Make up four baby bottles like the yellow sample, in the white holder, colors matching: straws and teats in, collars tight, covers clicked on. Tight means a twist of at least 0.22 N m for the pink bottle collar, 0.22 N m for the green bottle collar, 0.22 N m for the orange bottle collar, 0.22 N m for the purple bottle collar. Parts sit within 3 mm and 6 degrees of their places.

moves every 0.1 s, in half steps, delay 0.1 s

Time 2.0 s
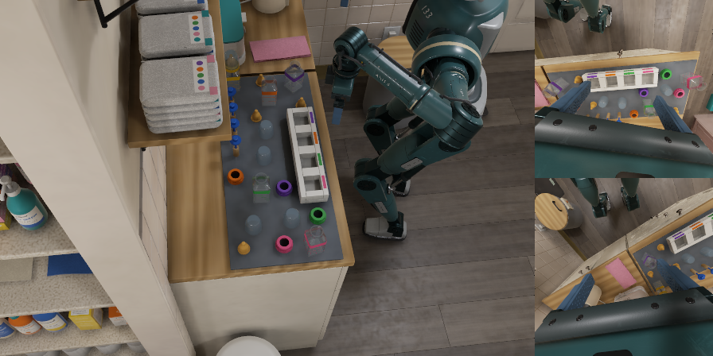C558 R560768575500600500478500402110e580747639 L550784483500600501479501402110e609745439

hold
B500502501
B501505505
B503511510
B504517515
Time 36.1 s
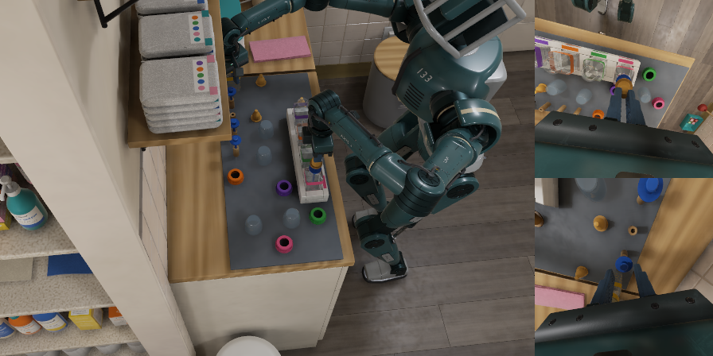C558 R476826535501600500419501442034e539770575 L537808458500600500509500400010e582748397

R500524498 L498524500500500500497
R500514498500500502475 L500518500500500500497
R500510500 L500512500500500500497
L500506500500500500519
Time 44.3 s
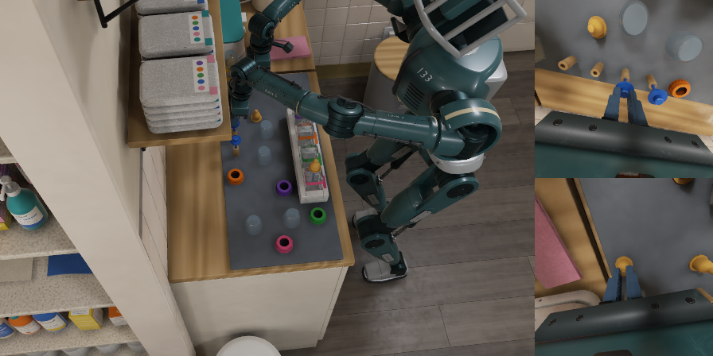C558 R499842561500600501510500401009e552775612 L480831505483599498510500401014e549768461

R500502500500500500497
R500502500500500500497 L500498500
R500502500500500500497 L500480500
R500502500500500500497 L500456500
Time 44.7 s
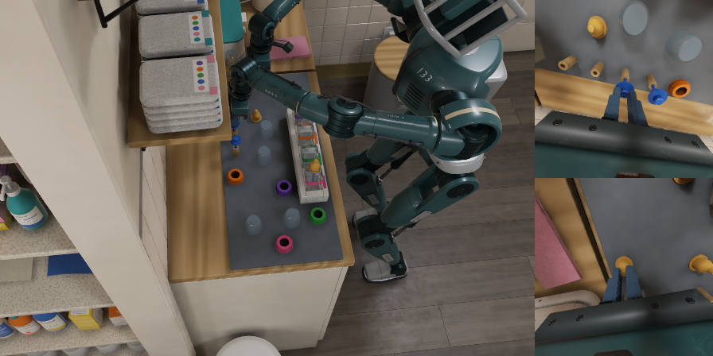C558 R499842561500600500510500401009e552775612 L480831505483599498510500400014e549768461

R500502500500500500497 L500436500e508466505
R500502500500500500497 L504430498e508460503
R500502500500500500497 L526432496e508450475
R500502500500500500497 L553438493e513440443
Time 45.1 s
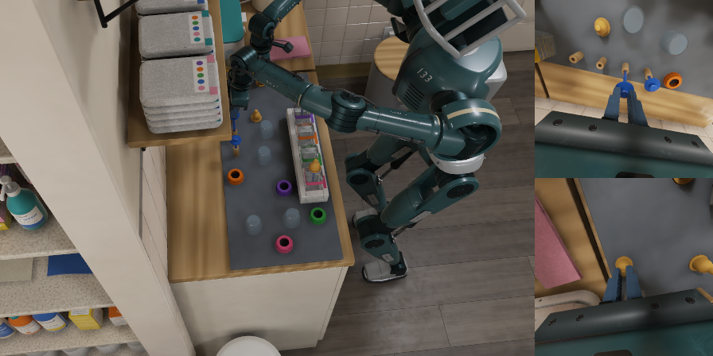C558 R499842561500600500510500401009e552776612 L481817505483599498510500401014e551759459

R500502500500500500497 L575448489e519438425
R500502500498500500497 L589456488e525442422
R500502500498500500497 L596462486e529448428
R500502500500500500497 L596466486e532454437
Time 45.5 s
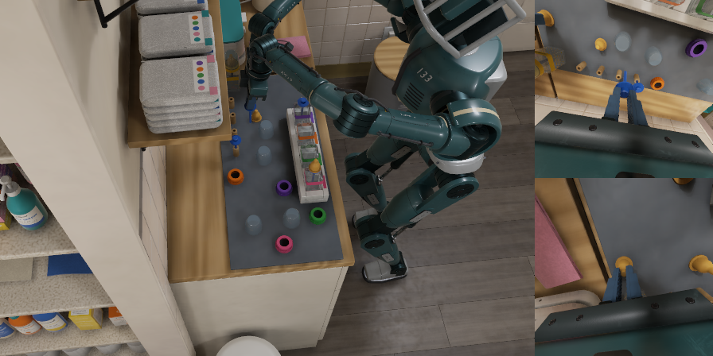C558 R499842561500600500510500401009e552776613 L497806502482598498510500400014e556746443

R500502500500500500497 L598468487e535458443
R500502500500500500497 L598472487e535462449
R500502500500500500497 L596476486e534468453
R500502500500500500497 L589480488e532474459
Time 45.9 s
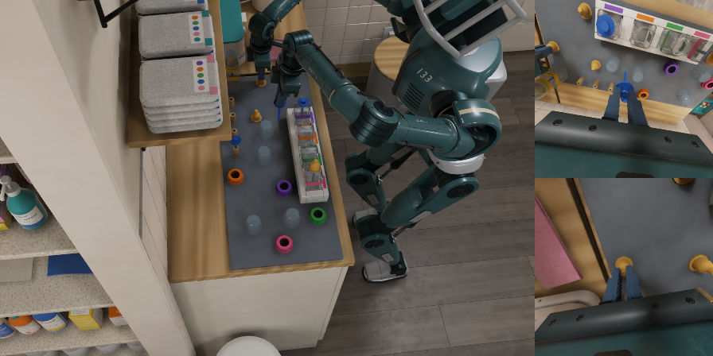C558 R499842561500600500511500401009e552776612 L518799499482598498510500400014e564738432

R500502500500500500497 L575490491e527480468
R500502500500500500497 L557500493
R500502500500500500497 L530502497
R500502500498500500497
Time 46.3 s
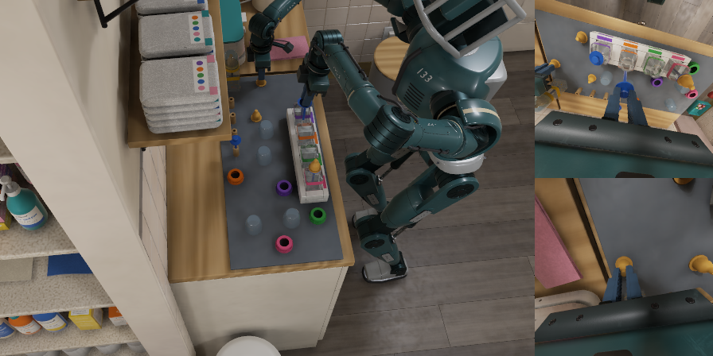C558 R499842561500600500511501401009e552776612 L532797497483598498510500400014e568735427

R500502500498500498497
R500502500500500498497
R500502500500500500497
R500502500500500500497 L500506500
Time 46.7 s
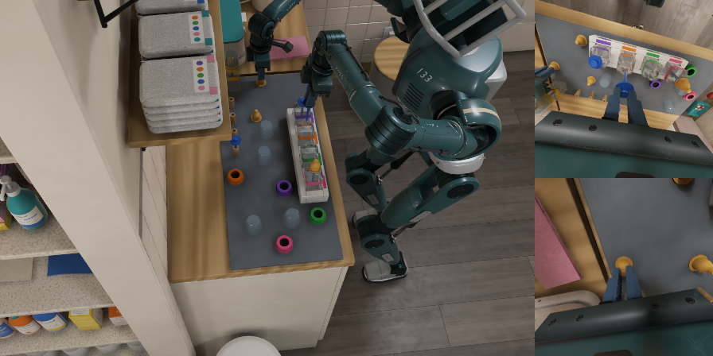C558 R499842561500600500511500401009e552776612 L533797497483599498510500401014e568735427

R500502500500500500497 L500528500
R500502500500500500497 L500552498
R500502500500500500497 L500572498
R500502500500500500497 L500580500
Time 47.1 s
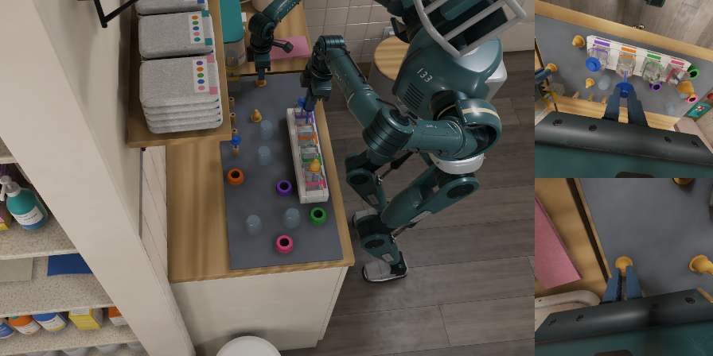C558 R499842561500600500511500401009e552776612 L533805497483599498510500401014e565739427

R500502500500500500497 L500570502e484522505
R500502500498500500497 L500550500e490514505
R500502500498500500497 L500530500e494510501
R500502500500502500497 L500516500500500500516e498504498
